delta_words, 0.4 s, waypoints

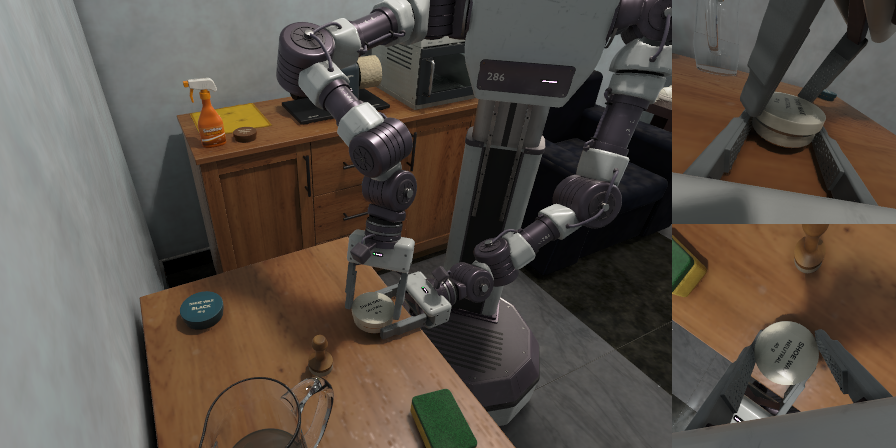R 61 595 558, -11 93 -35, -95 0 30, 79. L 64 626 565, -91 0 -42, -42 0 91, 72. Camera 642, -1 58 81, 100 1 0

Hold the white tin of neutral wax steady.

R left 30 up 30 tipaway 0 close 8 L right 2 down 1 tipaway 0 close 10
